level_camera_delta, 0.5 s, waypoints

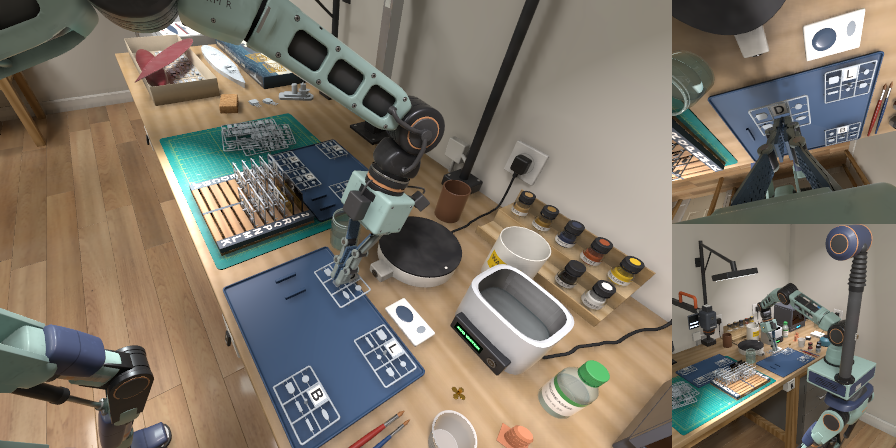R 40 471 380, -29 94 -19, 54 -1 -84, 3. Base. Camera 1338, 4 68 73, 100 -6 0

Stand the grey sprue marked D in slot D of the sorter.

R368437624536501444497 B500500500
